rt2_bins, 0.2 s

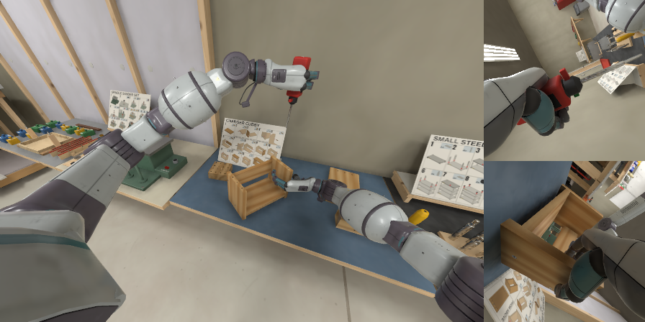R 834 224 910, 50 86 1, -86 50 -1, 45, tips 21 25 153, 30 91 154, 5 91 155. L 817 175 1348, 93 -35 -10, 34 94 -11, 0, tips 13 -56 140, 27 -38 131, 8 -44 97. Base. Head 33 36. Camera 193 48 1450, 68 44 -59, 54 -84 0

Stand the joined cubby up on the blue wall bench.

0 119 113 141 128 128 128 158 128 128 128 128 128 128 128 128 128 128 128 128 128 128 128 255 128 128 128 128 128 128 128 128 128 128 128 128 128 128
